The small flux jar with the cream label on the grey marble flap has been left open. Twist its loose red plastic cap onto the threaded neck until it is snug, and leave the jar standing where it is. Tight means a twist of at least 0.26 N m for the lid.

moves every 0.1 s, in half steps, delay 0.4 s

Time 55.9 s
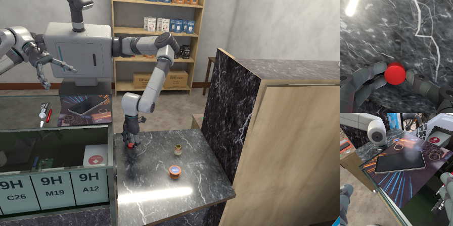C531 R393600474576560475460513409126t500425646i512574647m488574647e277625494 L470676463500600500568500427027t500522646i512478646m488479647e503572540

hold
L499488502
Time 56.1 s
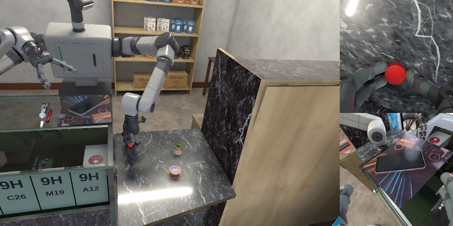C531 R393600474576560475460513409126t500425646i512574647m488574647e277625494 L470676463500600500568500427027t500522646i512479647m488478647e503572540

L501476503500498500500
L513458500498490499500
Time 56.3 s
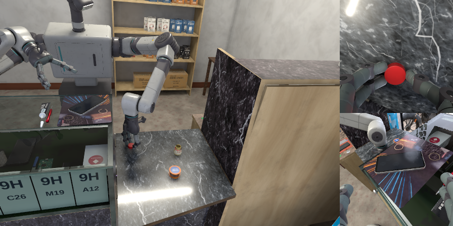C531 R393600474576560475460513409126t500425646i512574647m488574647e277625494 L470676463500600500568500427026t500521645i512479646m488479646e503572540

L530448499494480500500
L556448498489462501500
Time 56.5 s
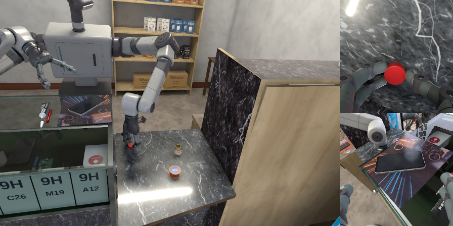C531 R393600474576560475460513409126t500425646i512574647m488574647e277625494 L470676463500600500568500427025t500521645i512479646m488479646e503572540

L579452497487446502500
L592456495486438504500e529494546
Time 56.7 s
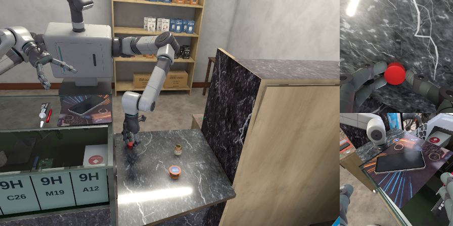C531 R393600474576560475460513409126t500425646i512574647m488574647e277625494 L471674463500600500569500428025t500521645i512479646m488479646e503571540

L597458495484434503500e528496548
L599466493483430501500e525502540
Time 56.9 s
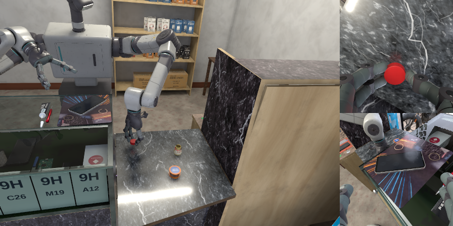C531 R393600474576560475460513409126t500425646i512574647m488574647e277625494 L474668463500600497575498434025t500521645i512479646m488479646e504569543

L597474493483430501500e517500531
L597486495483432501500
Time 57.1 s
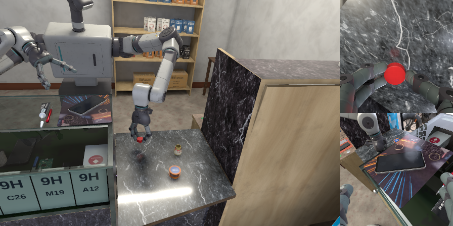C531 R393600474576560475460513409126t500425646i512574647m488574647e277625494 L481665462500600493585496447025t500521645i512479646m488479646e507566548

L599496495483432501500
L597500495484432503500
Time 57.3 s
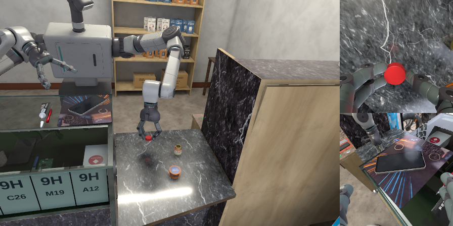C531 R393600474576560475460513409126t500425646i512574647m488574647e277625494 L491661462501599488595496468025t500521645i512479646m488479646e511566554

L593500493484434503500
L571500496487450500500
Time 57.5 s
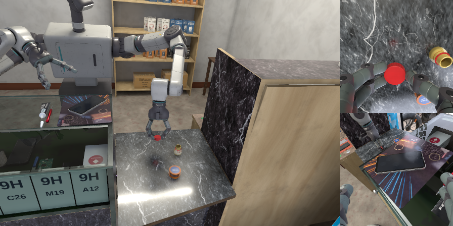C531 R393600474576560475460513409126t500425646i512574647m488574647e277625494 L504658460505598481600495500025t500521645i512479646m488479646e513566558

L545498498492466499500
L520496498
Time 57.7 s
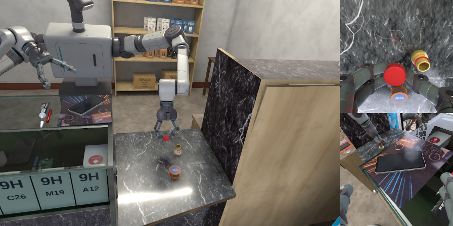C531 R393600474576560475460513409126t500425646i512574647m488574647e277625494 L515658460510597477597496524025t500521645i512479646m488479646e514566561

L506496500498494499500
hold
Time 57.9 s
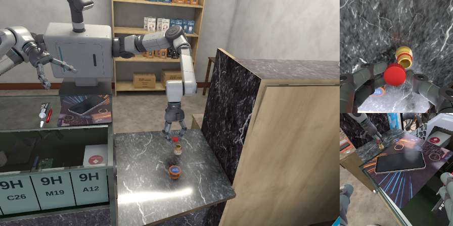C531 R393600474576560475460513409126t500425646i512574647m488574647e277625494 L522659459512596476591499541025t500521645i512479646m488479646e515566561

L497496503
hold
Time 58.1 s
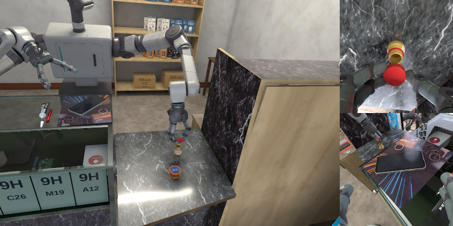C531 R394600474576560475460513409126t500425646i512574647m488574647e277625494 L528659459516595474584500554025t500521645i512479646m488479646e514566561

hold
hold
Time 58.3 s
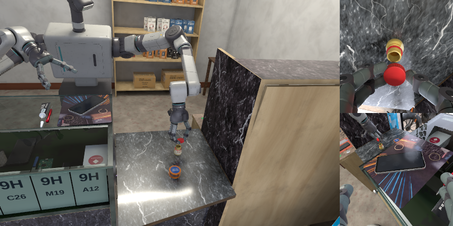C531 R393600474576560475460513409126t500425646i512574647m488574647e277625494 L529659459516595474584500555025t500521645i512479646m488479646e514566561

L496494501
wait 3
L493508508
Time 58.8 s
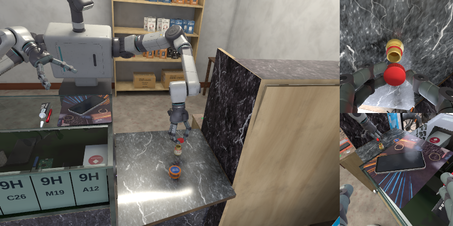C531 R393600474576560475460513409126t500425646i512574647m488574647e277625494 L529659459517595474584500555025t500521645i512479646m488479646e514566561

L490520511e503512497
L489526513
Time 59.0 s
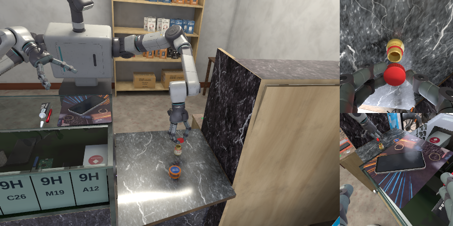C531 R393600474576560475460513409126t500425646i512574647m488574647e277625494 L528659459517595474584500554025t500521645i512479646m488479646e514566561

L490524511
L492520510
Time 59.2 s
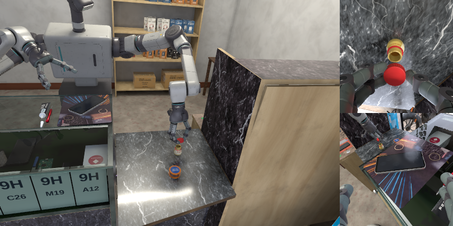C531 R393600474576560475460513409126t500425646i512574647m488574647e277625494 L528659459517595474584500554025t500521645i512479646m488479646e514566561

L496514505
L501506498
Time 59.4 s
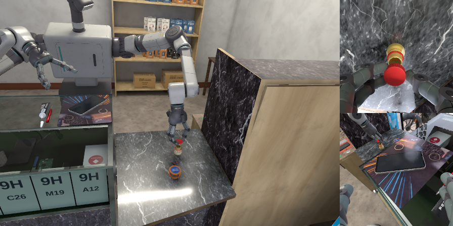C531 R393600474576560475460513409126t500425646i512574647m488574647e277625494 L527661460516595474584500554025t500521645i512479646m488479646e515567562

L502500494
L502496494t500497500i500503499m500504499
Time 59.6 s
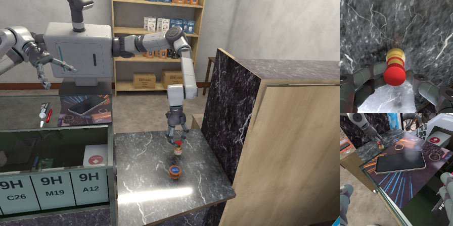C531 R393600474576560475460513409126t500425646i512574647m488574647e277625494 L526665461516595474584500554025t500521645i512479646m488479646e515567562

L501496496506500502500
L504496495516500510500
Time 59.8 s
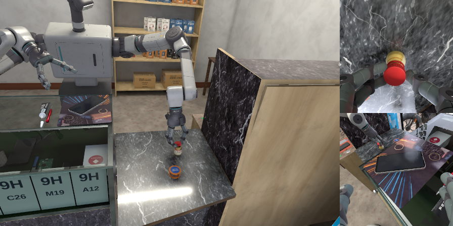C531 R393600474576560475460513409126t500425646i512574647m488574647e277625494 L526666461516595474584500554025t500521645i512479646m488479646e515568561

L504498495527500515500
L503502497530498518500
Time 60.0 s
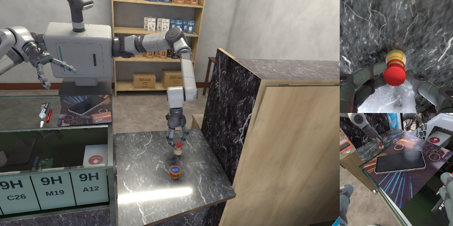C531 R393600474576560475460513409126t500425646i512574647m488574647e277625494 L527666460516595474584500554025t500521645i512479646m488479646e515568560

L499502496528500518500
L499504497521500513500
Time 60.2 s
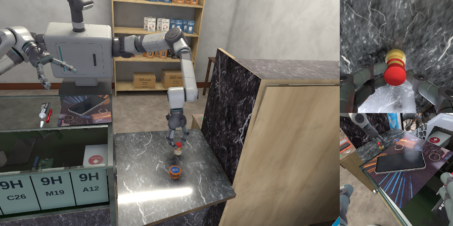C531 R393600474576560475460513409126t500425646i512574647m488574647e277625494 L527666459515596477584500554025t500521646i512479646m488479646e515569559

L496502499510500508500
L497500503
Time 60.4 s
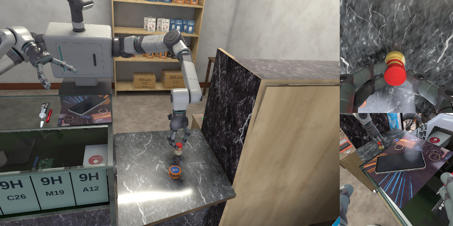C531 R393600474576560475460513409126t500425646i512574647m488574647e277625494 L528667459509599487584499555025t500521646i512479646m488480646e513571555

hold
L499496504500500500500
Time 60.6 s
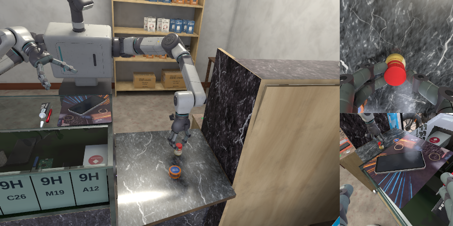C531 R393600474576560475460513409126t500425646i512574647m488574647e277625494 L528667459503600497584500555025t500521646i512479646m488480646e511574550

hold
hold
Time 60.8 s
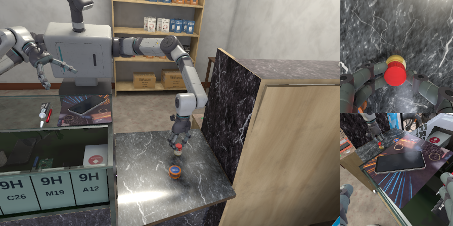C531 R393600474576560475460513409126t500425646i512574647m488574647e277625494 L527668458501600499584500555025t500521646i512479646m488480646e510576547

L497498501
hold
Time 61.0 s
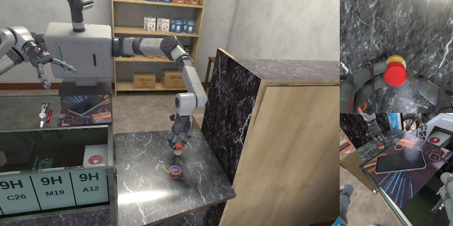C531 R393600474576560475460513409126t500425646i512574647m488574647e277625494 L527668459500600499584500555025t500521646i512479646m488480646e510576547

Lt500492497i500505499m500506498
Lt500486495i500510498m500510497
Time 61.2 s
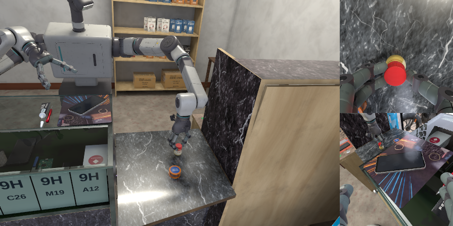C531 R393600474576560475460513409126t500425646i512574647m488574647e277625494 L527668459500600500584500555025t500521646i512479646m488480646e510577547

Lt500483494i500512497m500512496
L499502502t500483494i500513497m500513496
L499504502i500513496
L499508502
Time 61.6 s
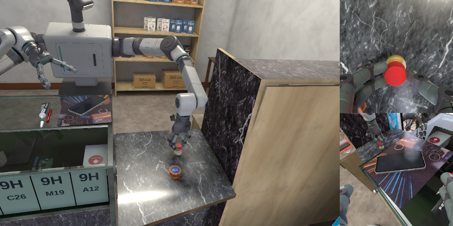C531 R393600474576560475460513409126t500425646i512574647m488574647e277625494 L527668459500600499584500555025t500521646i512479646m488480646e510577547

L499510502502512501500
L499508502502536501500
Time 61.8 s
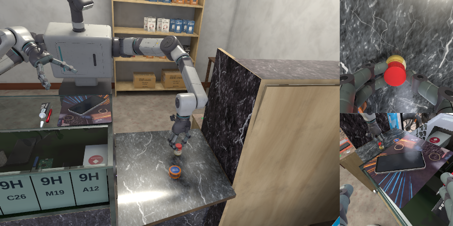C531 R393600474576560475460513409126t500425646i512574647m488574647e277625494 L527668459500600499584500555023t500520645i512480646m488480646e510577547

L499508502501562498500
L499508504501586498500e503520497
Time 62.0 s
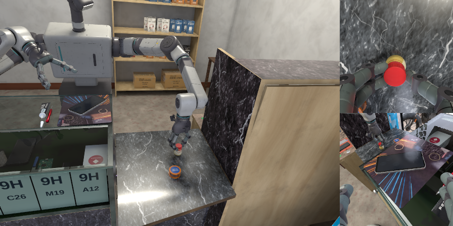C531 R393600474576560475460513409126t500425646i512574647m488574647e277625494 L527668459500600499584500555022t500520645i512480646m488480646e510577547

L499508504500600500500
L499508504500604500500
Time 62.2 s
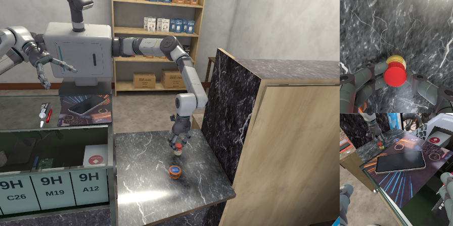C531 R393600474576560475460513409126t500425646i512574647m488574647e277625494 L527669458500600499585500553022t500520645i512480646m488481646e510577546

L499508504501608498500
L499508504501608498500
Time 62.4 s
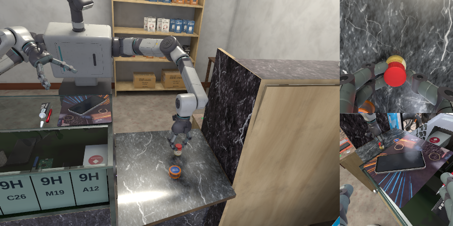C531 R393600474576560475460513409126t500425646i512574647m488574647e277625494 L527669458500600500591500540022t500520645i512480646m488481646e510578546

L499508504503608499500
L498508506502606501500e501522496
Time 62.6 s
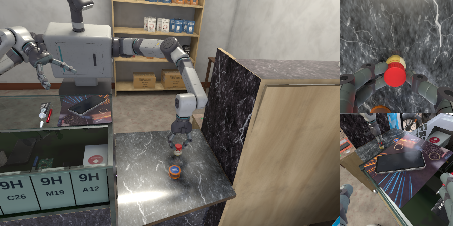C531 R393601474576560475460513409126t500425646i512574647m488574647e277625494 L527669458500600499600500501022t500520645i512480646m488481646e510579547

L498508506500606500500e503520497
L500508506500604500500e503520499
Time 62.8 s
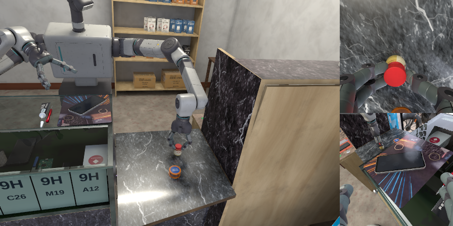C531 R393600474576560475460513409126t500425646i512574647m488574647e277625494 L527669458500600499594500465022t500520645i512480646m488481646e511580547

L498508506501608498500
L500508506501608498500
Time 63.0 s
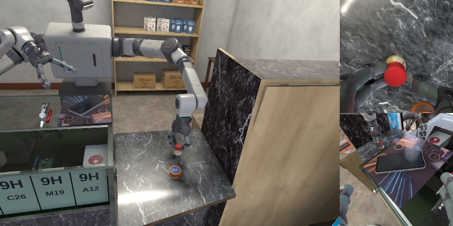C531 R393600474576560475460513409126t500425646i512574647m488574647e277625494 L527669458500600499574500432022t500520645i512480646m488481646e511580547

L500508506500608500500
L500508506500606500500
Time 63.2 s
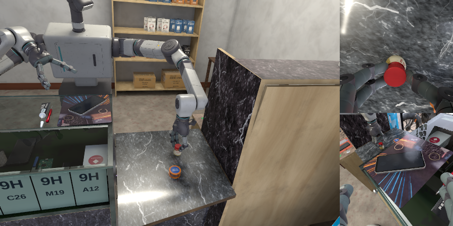C531 R393601474576560475460513409126t500425646i512574647m488574647e277625494 L527669458499600500544500410022t500520645i512480646m488481646e511582547

L500508506500608500500
L500508506500606500500
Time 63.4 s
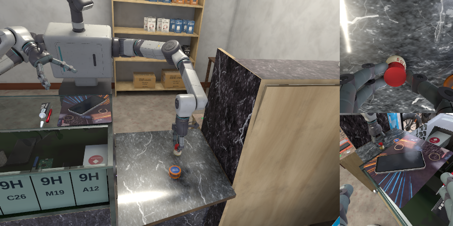C531 R393600474576560475460513409126t500425646i512574647m488574647e277625494 L527669458500600500508500400022t500520645i512480646m488481646e512583547

L500508506500606500500
L502508507501604498500
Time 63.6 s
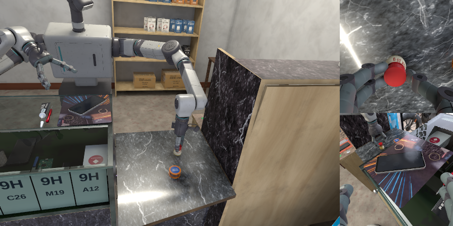C531 R393600474576560475460513409126t500425646i512574647m488574647e277625494 L526669458500600500471500404022t500520645i512480646m488481646e512583548

L502508507501606498500e494500492
L502508507500606500500e494498492
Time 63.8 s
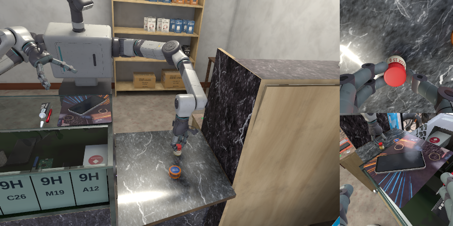C531 R393600474576560475460513409126t500425646i512574647m488574647e277625494 L526669458500600500445500416022t500520645i512480646m488481646e512583548

L502508507500608500500e497504491
L502508507502608501500e499514497
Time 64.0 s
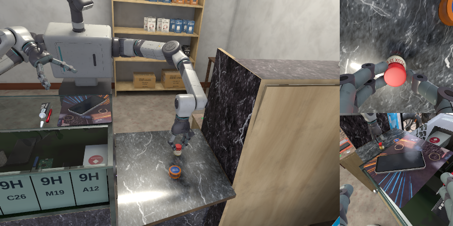C531 R393600474576560475460513409126t500425646i512574647m488574647e277625494 L526669458499600500414499450022t500520645i512480646m488481646e512584548

L502508507502596501500e499516496
L503508505500578500500e499514496
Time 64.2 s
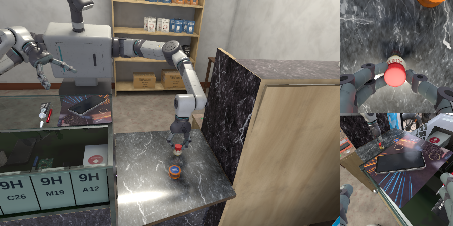C531 R393600474576560475460513409126t500425646i512574647m488574647e277625494 L526669458500600500403500475022t500520645i512480646m488481646e512583548

L503508505500554500500e497512495
L501508504501528498500e496510492
